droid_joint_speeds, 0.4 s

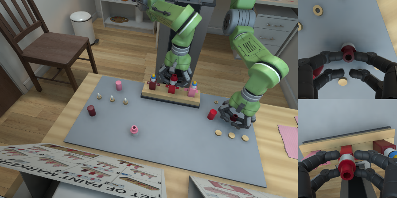R joints -33 -23 54 71 133 130 -95, 382 0 840, 0 0 -100, -15 -99 0, 23, tips 19 -20 131, 18 19 130, -18 19 130, -18 -19 131. L joints 8 -2 22 77 139 120 9, 470 253 772, 0 0 -100, 53 85 0, 15, tips 19 17 131, 18 -14 130, -18 -13 130, -18 12 130. Torso joints 751. Base. Camera 913 -11 1326, -65 -11 -76, -21 98 4

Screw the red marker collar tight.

[0.01, -0.13, 0.30, -0.27, 0.11, -0.15, -2.14, 0.88, 0.000, 0.015, 0.000, 0.000, -0.015, 0.000, 0.000, -0.014, 0.000, 0.000, 0.013, 0.000, 0.00, 0.00, 0.00, 0.00, 0.00, 0.00, 0.00, 0.91, 0.000, 0.000, 0.000, 0.000, 0.000, 0.000, 0.000, 0.000, 0.000, 0.000, 0.000, 0.000, 0.000, 0.000, 0.000, 0.000]
